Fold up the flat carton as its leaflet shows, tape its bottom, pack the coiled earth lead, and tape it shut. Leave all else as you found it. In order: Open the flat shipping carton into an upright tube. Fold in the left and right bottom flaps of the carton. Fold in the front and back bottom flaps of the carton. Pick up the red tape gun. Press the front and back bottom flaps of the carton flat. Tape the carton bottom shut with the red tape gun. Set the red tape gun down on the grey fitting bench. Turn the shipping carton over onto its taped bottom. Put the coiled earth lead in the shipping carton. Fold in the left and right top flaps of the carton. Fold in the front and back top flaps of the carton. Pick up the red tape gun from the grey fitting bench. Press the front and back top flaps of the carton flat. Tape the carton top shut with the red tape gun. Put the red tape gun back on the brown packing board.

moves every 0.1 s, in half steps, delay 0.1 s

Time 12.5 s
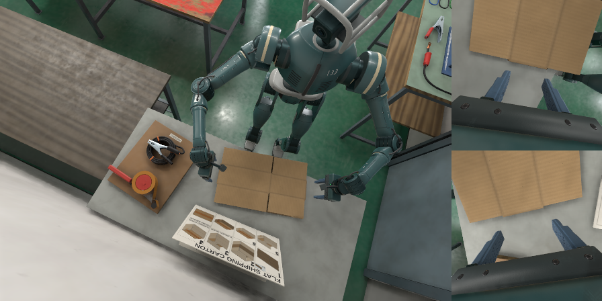C572 R493775310519598496482500402087e482724387 L614776288471595505518500598060e686739333

R506530500505500533500 L490536501496500476500
R506530502507500535500 L492536501496502478500
R506530502507500535500 L494532504496502480500e470512496
R506528500506500531500 L494528502495500486500
R506528500504500524500 L496526502497500492500
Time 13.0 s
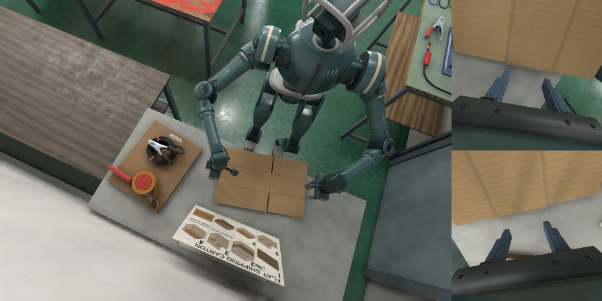C572 R494784311487599502483500402060e485725383 L612785288491600502519500598060e678741330

R508528501503500518500 L496524502498500496500
R508528501501500510500 L496522502500500498500
R506522498502500506500 L498518500500500498500
R504514498 L500512500
hold
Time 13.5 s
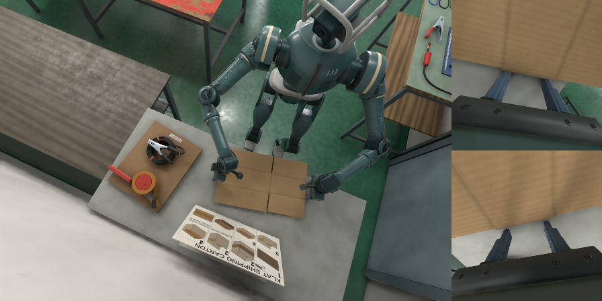C572 R496790311475597504482500402060e488727380 L611791289495600501519500598060e675743331

hold
hold
R512500497 L498504500
R522498496 L498502500
R527498494
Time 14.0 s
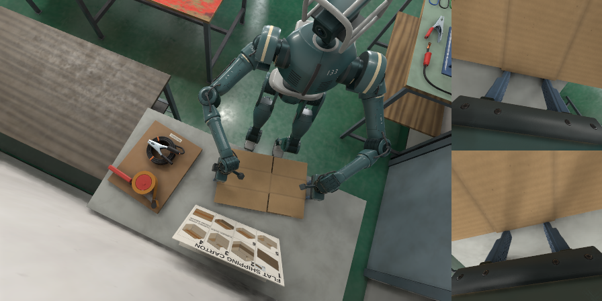C572 R498791311474597505482500402060e489728379 L611791288495600500518500598060e675743331

R531498492 L496502502
R537498493
R541496491
R543484489
R543472489
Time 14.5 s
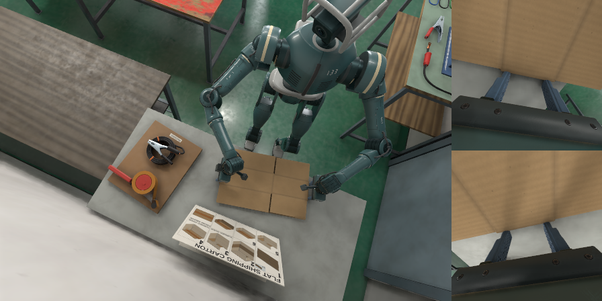C572 R501790310471596505482500402060e491728378 L613791288498600500518500598060e676742330

R539460491497498490500
R537454493497500488500
R535452493497498486500
R531456492495498484500
R529458494495500484500
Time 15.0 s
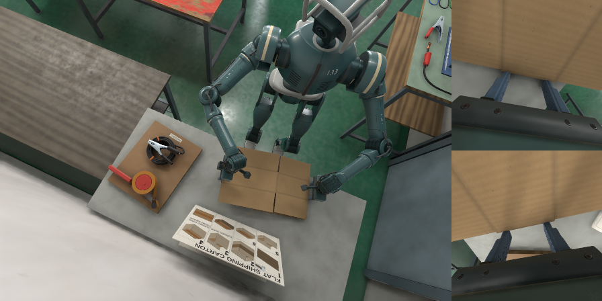C572 R503778310475597505482500402060e490723377 L614791288498600500518500598060e676742330

R525462494497500484500
R521478494497498488500
hold
R512502497
hold
hold
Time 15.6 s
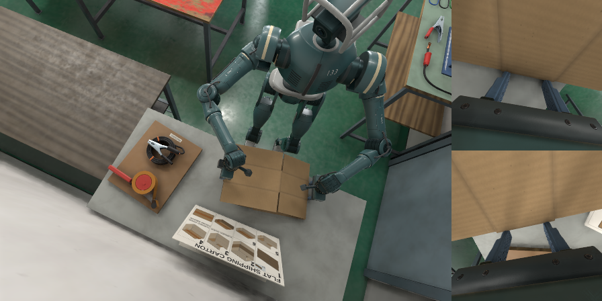C572 R505771309481598503482500402060e488720377 L613791288497600500518500598060e675743330

R527478494496500480500 L484498505505500516500
R545454492493500465500 L484496505506500531500
R563446489493500459500 L483496507507500539500
R577450486493500459500 L484496505509502541500
R587460485493500461500 L484496505511502543500
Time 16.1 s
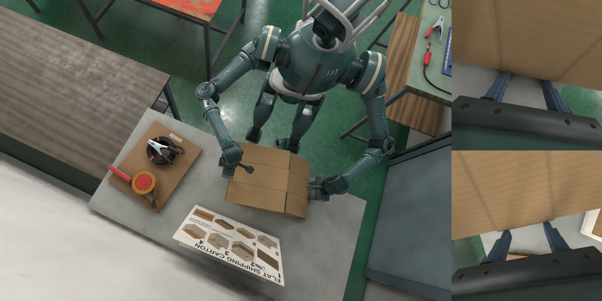C572 R511762308499600500482500402060e487719378 L613790288482598503518501598060e681744333

R596472484493500463500 L483496507508500545500
R600488482493498465500 L481496507509500543500
R600500482493500465500 L482496505511502541500
R594516483495500467500 L480496504511502543500
R583528485494500471500 L479496506509500543500
